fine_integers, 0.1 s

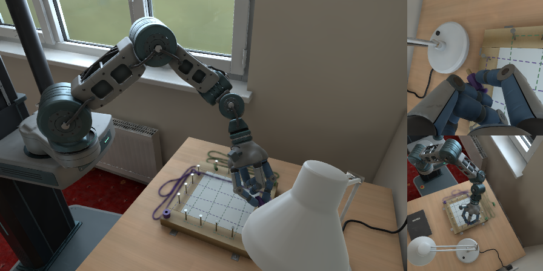R 684 -4 92, 41 -51 -76, -47 60 -65, 0, tips 0 21 128, 14 0 156, 0 -19 96, -17 0 157. Base. Camera 670 -543 665, -21 79 -57, 97 25 0
68424,-352,9211,-8980,25920,-9614,0,0,2124,12820,1425,0,15603,0,-1858,9580,-1703,0,15679,0,0,0

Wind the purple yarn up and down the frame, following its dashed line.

63926,1870,9162,-8717,26210,-9565,0,0,2878,12053,230,0,14997,0,-2360,9611,-399,100,15008,26,0,-2
